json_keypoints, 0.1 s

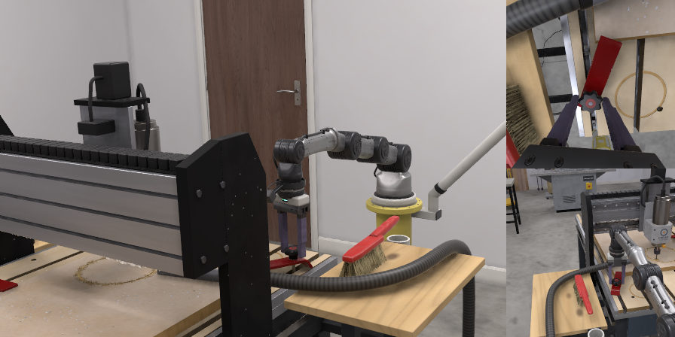R 643 30 927, -1 0 -100, -19 -98 0, 45. Camera 1885 839 1468, -79 -58 -22, -58 81 -5
{"arm": {"points": [643.7, 30.1, 1047.3, 649.2, 62.1, 927.3, 636.8, -1.9, 927.4]}}

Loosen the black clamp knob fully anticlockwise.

{"arm": {"points": [646.5, 30.4, 1047.3, 652.2, 57.4, 927.3, 641.7, 3.2, 927.3]}}
